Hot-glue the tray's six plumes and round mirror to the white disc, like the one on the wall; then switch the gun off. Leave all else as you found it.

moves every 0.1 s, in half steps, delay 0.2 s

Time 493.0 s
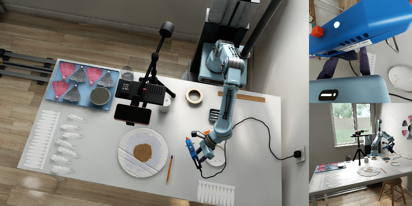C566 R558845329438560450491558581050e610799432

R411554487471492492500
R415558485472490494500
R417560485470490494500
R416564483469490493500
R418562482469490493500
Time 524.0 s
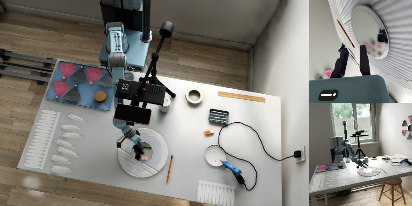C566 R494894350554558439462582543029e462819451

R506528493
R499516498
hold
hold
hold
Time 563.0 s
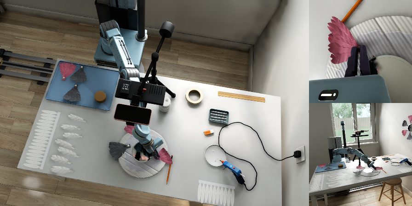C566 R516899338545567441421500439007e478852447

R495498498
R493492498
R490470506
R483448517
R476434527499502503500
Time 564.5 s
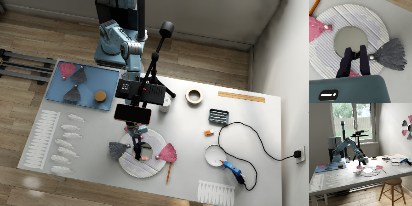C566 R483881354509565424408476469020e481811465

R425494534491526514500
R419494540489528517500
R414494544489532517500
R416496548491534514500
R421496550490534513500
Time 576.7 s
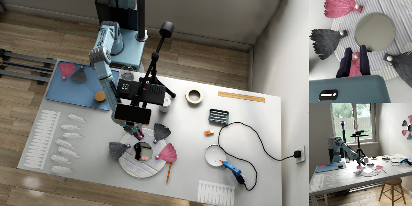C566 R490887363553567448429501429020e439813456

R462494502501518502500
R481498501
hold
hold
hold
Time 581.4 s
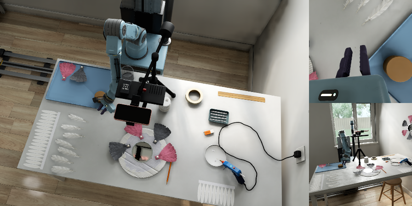C566 R428884408441569459439494579020e461785479

R436504562499536503500
R440504560498536501500
R442506561498538501500
R444506561498538501500
R445506562499536503500
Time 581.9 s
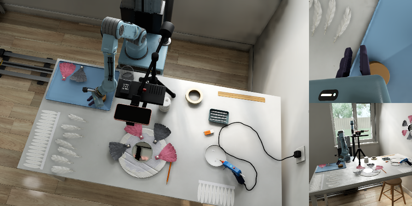C566 R411885425429568481470495595020e458785481

R446506564499536503500
R446506566498538501500
R446506566498538501500e469508508
R449506563499536503500
R448508564499536503500
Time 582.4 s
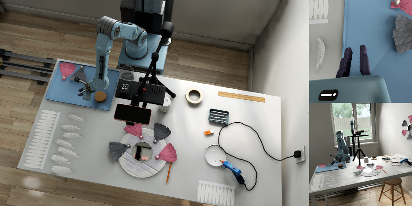C566 R396887442426567506505496600020e452786482

R448506564496536501500
R451506560496536501500
R455506556498534501500
R464504546498526501500
R475502534499518503500
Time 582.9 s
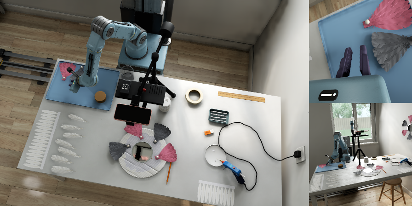C566 R382889460431567529538499592020e444789483

R487502516
hold
R500500500500500500500
R500500500
R498502501
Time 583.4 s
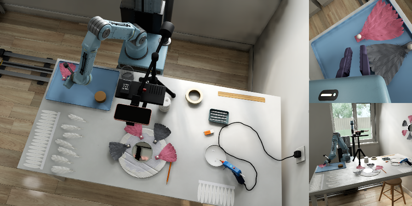C566 R376890467436566538551500586020e440790484

R485512510
R468524523
R463530527
R468532523
R479530512
R488524507500500500496e480516499
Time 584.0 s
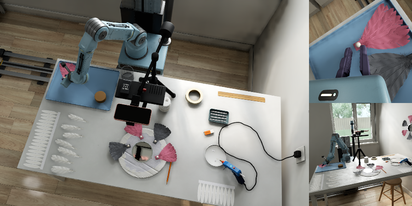C566 R370895472436566538551500586020e436793484

R493512498
R496504495
R498500494
hold
R500500500
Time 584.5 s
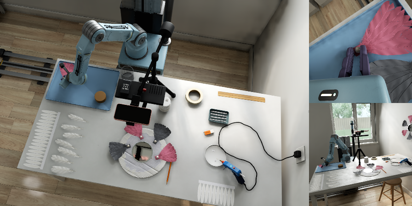C566 R367899472436566538551500586016e432797483

R502500499500500500491
hold
R500500500
hold
hold
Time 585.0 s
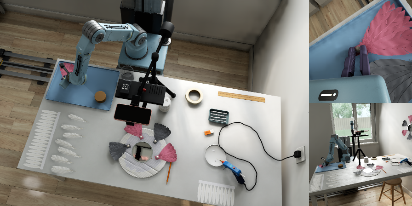C566 R367899472436566538551500586012e432797483

hold
R500472500
R502444495500498500500
R516442476499488498500
R529456452501476497500
R538472438502468499500
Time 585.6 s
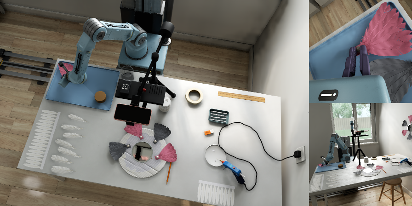C566 R367893472435566538551500586010e435793485

R539486431502466499496
R542492427501464497500
R545494429499464498500
R545494429499464498504
R544494427501462497500
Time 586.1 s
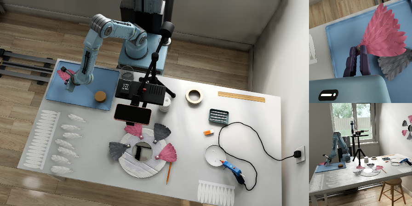C566 R377886455428567519524498597008e444788486

R542494427501464497500e512494497
R545494429499464498500
R545494429499464498500
R547494428499464498500
R545494429501464497500
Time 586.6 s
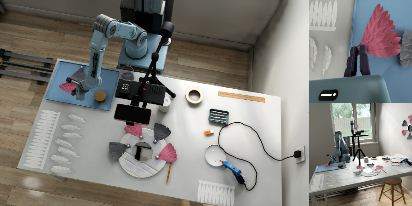C566 R389884435427568494490498599008e449786484

R545494429501462497500
R546496430499462498500
R546498432499464498500
R548498432499462498500
R545496435499464498500
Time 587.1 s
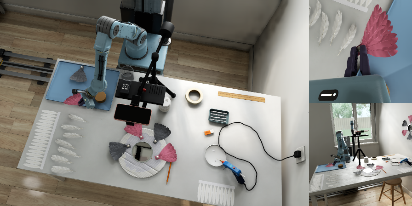C566 R401883416435570470457498590007e452786482

R545496435499462498500
R546498432498462501500
R545500435498464501500
R546500437499464498500e487514488
R547500439499464498500
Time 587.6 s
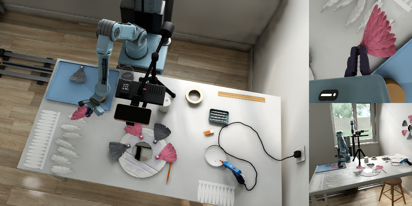C566 R414882398450570450428498570007e452788479

R545500439497464499500
R547502439497462499500
R547502439499462498500
R546502441499464498500
R546502443497464499500
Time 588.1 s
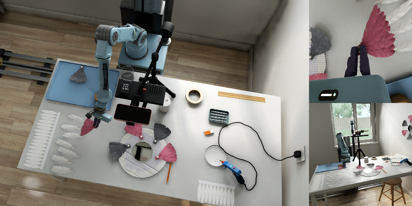C566 R427882381470570435409500541007e450792474

R545502444497464499500
R548504442498462501500
R546504443498464501500
R545504444497464499500
R545502446497464499500
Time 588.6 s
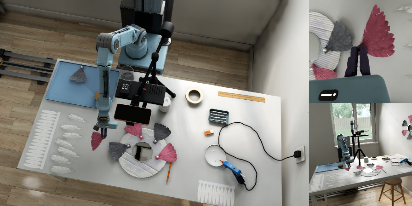C566 R440883365495569428400500507007e452799466

R545504446497462499500
R545504446497464499500
R545504446497464499500
R547504445497462499500
R547506445497464499500
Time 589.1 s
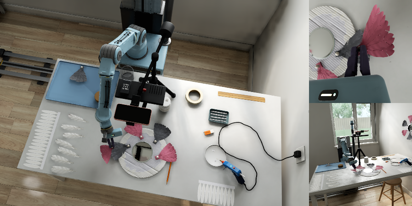C566 R452884350520568429404501473007e455809455

R545510446497464499500
R544520448497468499500
R533544459498478501500
R525558471498490501500
R513554484500496500500
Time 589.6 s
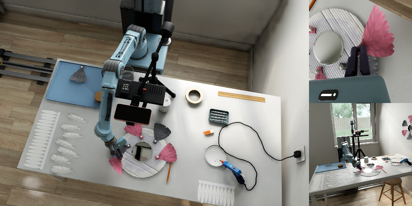C566 R464887335543567439418500443007e457829443

R506540493
R501522497
hold
hold
R509486501
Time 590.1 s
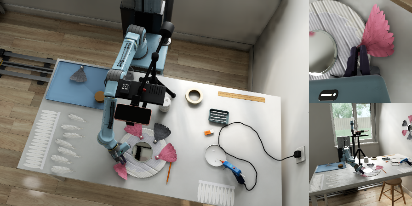C566 R468898331546566441421500439007e459842438

R520472501
R538476504
R547502505e514478503
R537520502
R513526501
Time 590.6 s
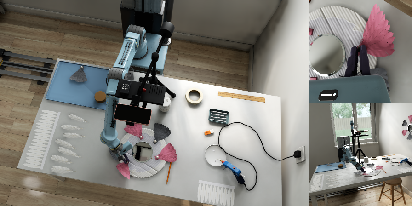C566 R474895331546567441421500439007e461838439

R500520500
hold
R498506501500500500500
hold
hold
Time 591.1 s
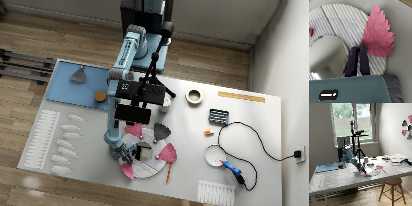C566 R477898331546566441421500439007e462838438

R500502500
R500500500500500500510
R497500499500500500507
R495498498500500500512
R494496496
R495492498
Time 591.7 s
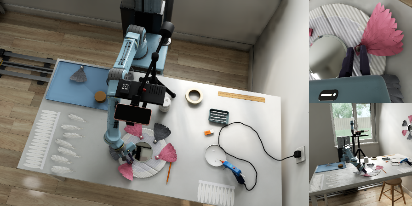C566 R477899331546566441421500439014e462838438

R490474506
R483450517
R479438528
R474440538502502499500
R465458559506502498500
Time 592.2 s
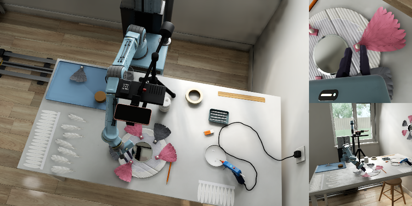C566 R474891333546566440421500439020e461834440

R456480580509504496500
R450494591511504496500
R449498595511504496500
R450500593511506496500
R449502593513506495500e461454558
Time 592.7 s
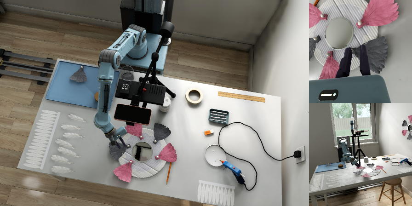C566 R463883353546569443419506442020e453814452

R447500596513504495500
R447500596511504496500
R453500594511506496500
R450502597511506496500
R451502594507508497500
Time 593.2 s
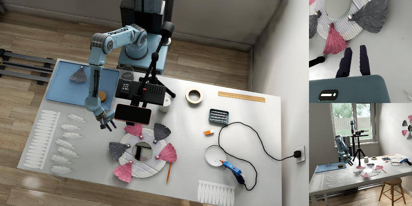C566 R449883379546572448416515447020e443801468

R450502593507508497500
R451502594506508498500
R451504594504510499500
R452504596504512499500
R454504596503512501500
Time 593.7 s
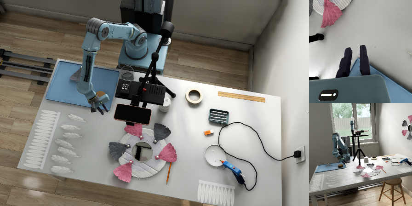C566 R436884405544574449413521455020e438792484

R455504593501512502500
R454504596501514502500e490480562
R454506596500514504500
R456506595498516505500
R457506594496516506500
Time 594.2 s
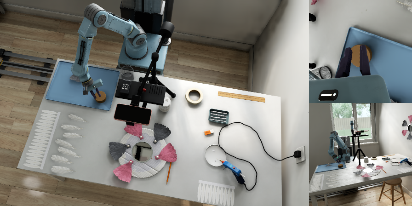C566 R423885431536575445408520467020e435785500

R456506597496516506500
R458506596494518507500
R457506594492520507500
R457508594492520507500
R457508594493518509500
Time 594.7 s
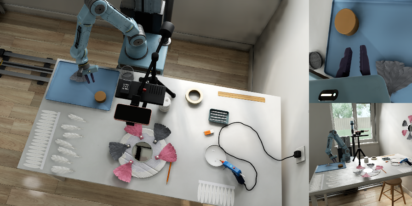C566 R412887458522574436403513482020e435781516

R457508599493520509500
R458506596492520507500
R459508591492518507500
R463508586495516509500
R469506570496514506500
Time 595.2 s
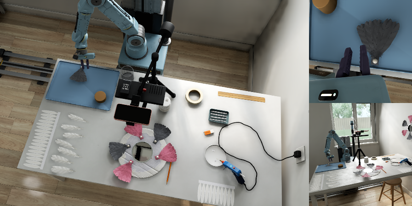C566 R400888484504570428400504499020e433780531

R479502549495510504500
R488502524499506503500
hold
hold
R496516484e482512503
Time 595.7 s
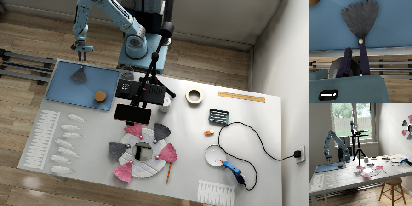C566 R394890498494567426400500509020e431781539

R493530471
R490538469
R494534474
R495530483
R498522490500500500496
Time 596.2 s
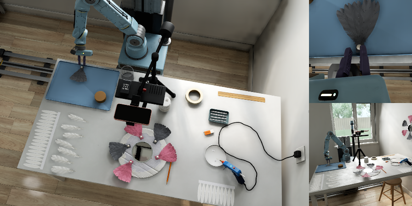C566 R393896493494568427400500508020e426785538

R503512497
R508504499
hold
hold
R500500500
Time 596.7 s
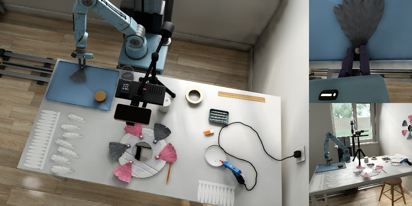C566 R393900491494567426400500508016e421788537

R500500500500500500491
hold
hold
hold
hold
hold
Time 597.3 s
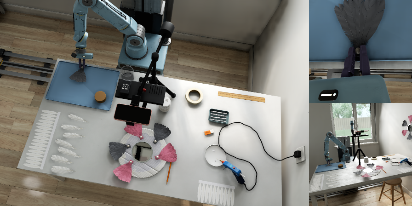C566 R393900491494568426400500508012e421788537

hold
hold
R501472497
R503444492
R519442467504496494500
R532452438510492487496
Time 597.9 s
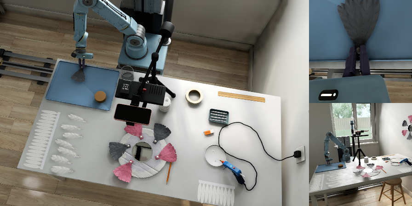C566 R393898490494567426400500509010e423787537

R543464417512490487500
R547472411514488486500
R547478406514488486504
R547478406514488486500
R547476406513488484500
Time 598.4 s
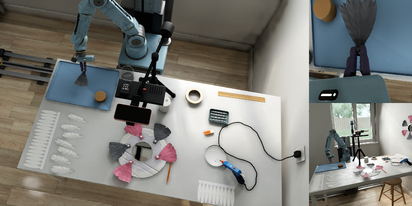C566 R402885474506574433400509502008e437778526

R546476409513490484500
R547476411514490486500
R550476407514488486500
R550480407512488487500
R550484407510490487500
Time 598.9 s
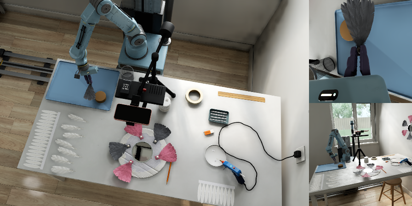C566 R415879448523580444403523493007e443777513

R551484407506490489500
R552486409505490491500
R553488410504490494500
R557492409502488495500
R557496409499488496500e498526447
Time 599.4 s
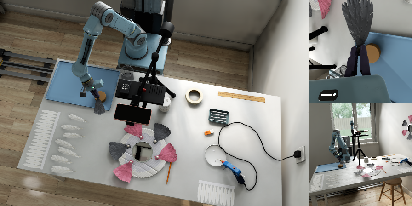C566 R429874423537581455407534486007e445781498

R559498408497490497500e498528447
R557500411496490500500
R561504409494490500500
R560506412490490502500
R560508412489490504500
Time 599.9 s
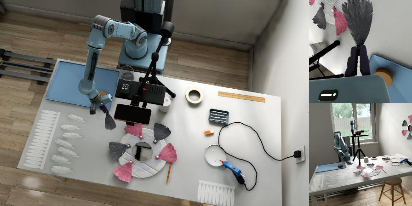C566 R444873398544580459410537476007e446788483

R562510411487490505500
R562512411485490506500
R561514416486490508500
R563518415484490508500
R565520414482490509500
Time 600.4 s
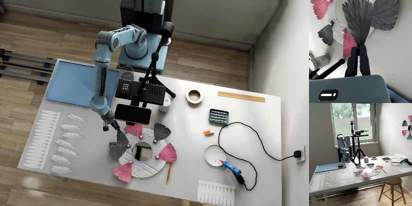C566 R461876373545577455412530464007e451798467

R563518415482492509500
R561518416482492509500e532556449
R563518413480490510500
R561518416481490507500
R564518417481492507500
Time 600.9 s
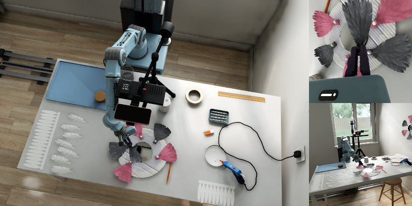C566 R479880350543574448414517452007e461811452

R558526419482492509500
R554534425484492508500
R536548445
R521562466494498502500
R508558482
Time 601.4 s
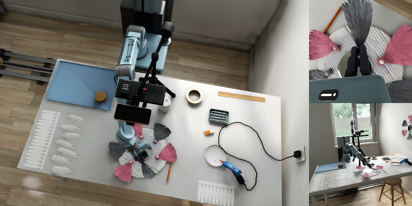C566 R495887328543568441418502443007e474833438

R503542492
R501522497
hold
R498504501
hold
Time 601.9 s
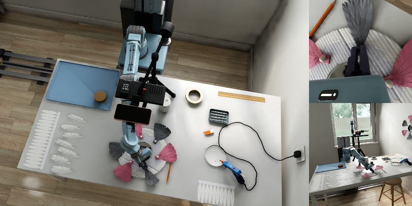C566 R499899323543567439418500442007e477847434

hold
R497502499502500499510
R495500498502500499513
R492498497
R492492497500500500523
R491478504
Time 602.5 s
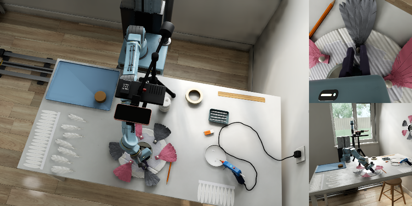C566 R498899323543567440418500442020e477848433

R489462515500500500535
R486446520
R486444520500500500525
R487454516
R490468513e485468512
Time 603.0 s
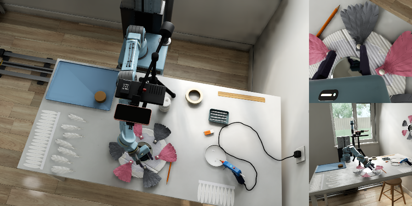C566 R495890325543567439418500442065e475840436

R496486506e490486506
hold
hold
hold
hold
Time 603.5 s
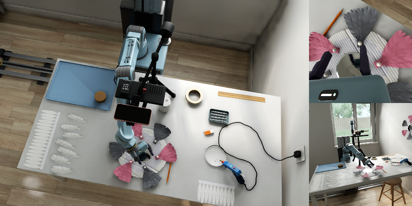C566 R493884328543567439418500442072e472833438

R498500501
R493498505501500502500
R486494508501500504500
R478492511501500504500
R470494516501500504500
R464492523502500506500e491468514
R455486526503500507500e494464517
